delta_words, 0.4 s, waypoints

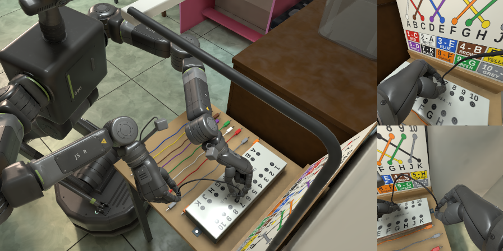R -33 732 350, 52 85 9, 17 0 -98, 0, tips 15 37 124, 16 59 126, 6 45 62, -10 42 56, -22 42 51. L 143 813 390, 1 85 -52, -100 0 -2, 0, tips 16 -37 124, 16 -59 126, 7 -45 63, -10 -43 56, -22 -42 51. Base. Camera 900, 0 79 62, 100 0 0

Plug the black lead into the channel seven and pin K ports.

R tipleft 1 close 1t502509497i502490497m500500501r500500500l501499501 L down 10 close 1t502490497i501511496m500501501r500501500l500500500 B500500500
